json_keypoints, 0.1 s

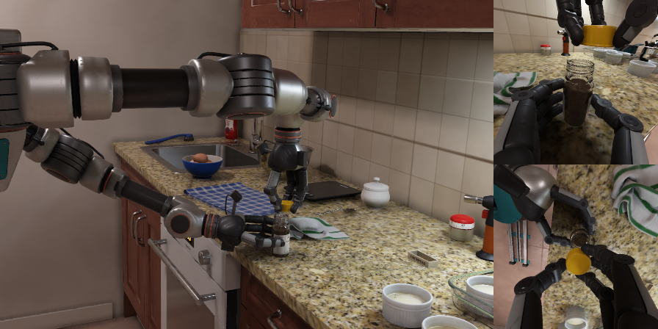R 702 -211 135, 0 0 -100, 100 3 0, 32, tips 0 -21 144, 23 17 146, 0 29 146, -23 4 147. L 709 -185 42, 70 -71 -12, -71 -70 0, 39, tips 0 30 145, 23 -25 147, 0 -26 147, -23 -26 147. Camera -191 -1120 511, 63 74 -22, 77 -64 3
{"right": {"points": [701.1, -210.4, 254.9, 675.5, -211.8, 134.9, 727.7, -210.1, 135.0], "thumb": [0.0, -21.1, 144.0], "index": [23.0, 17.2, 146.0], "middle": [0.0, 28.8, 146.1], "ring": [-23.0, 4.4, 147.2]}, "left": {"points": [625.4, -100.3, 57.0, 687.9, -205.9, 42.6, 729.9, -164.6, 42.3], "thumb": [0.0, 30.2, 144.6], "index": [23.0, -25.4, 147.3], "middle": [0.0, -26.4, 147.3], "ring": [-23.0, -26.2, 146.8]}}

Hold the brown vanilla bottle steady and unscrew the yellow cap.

{"right": {"points": [677.5, -250.8, 245.6, 659.0, -250.4, 125.7, 695.7, -252.0, 125.6], "thumb": [0.0, -0.9, 136.3], "index": [23.0, 1.5, 139.9], "middle": [0.0, 8.4, 139.5], "ring": [-23.0, 3.9, 146.2]}, "left": {"points": [625.3, -100.9, 56.9, 687.1, -207.2, 42.5, 730.4, -164.5, 42.3], "thumb": [0.0, 31.1, 144.1], "index": [23.0, -27.2, 146.7], "middle": [0.0, -28.2, 146.7], "ring": [-23.0, -28.1, 146.1]}}
